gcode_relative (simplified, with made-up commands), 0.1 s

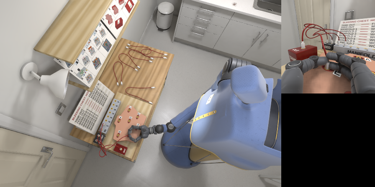R 586 238 889, 86 50 -8, 50 -86 -4, 0, tips 0 -13 159, 15 4 160, -15 13 162. Base. Camera 389 439 2438, 14 -35 -93, -93 -37 0

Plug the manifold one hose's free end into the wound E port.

G91 G1 X-0.5 Y-0.1 Z-0.5
